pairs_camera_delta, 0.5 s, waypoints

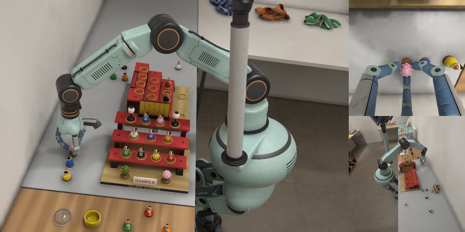R -360 108 1426, -11 77 63, -54 48 -69, 27, tips 0 -23 146, 18 11 146, -18 11 146. Base. Camera 1808, 11 -77 -63

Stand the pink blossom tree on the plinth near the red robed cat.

position x=+2 y=-16 z=-10 rotation rx=+0.7 ry=-0.1 rz=-0.5 grip=-19 thumb thumb_x=+0 thumb_y=+13 thumb_z=-4 index index_x=-15 index_y=-9 index_z=-7 middle middle_x=+15 middle_y=-9 middle_z=-7 | base forward=+0 left=+0 turn_left=+0.0
